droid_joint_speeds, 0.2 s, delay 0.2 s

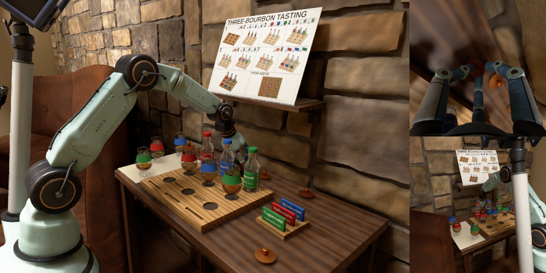R joints 1 26 86 -3 29 64, 645 -24 47, 46 -4 -89, 40 -88 25, 20, tips 0 -16 146, 21 12 147, -12 9 145. Torso joints 157. Base. Camera -148 -772 486, 60 75 -29, 78 -63 -1

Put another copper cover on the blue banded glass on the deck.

[-0.04, -0.27, 0.18, -0.36, -0.12, -0.26, 0.96, 0.000, 0.000, 0.000, 0.000, 0.000, 0.000, 0.000, 0.000, 0.000, 0.000, 0.000, 0.000, 0.00]
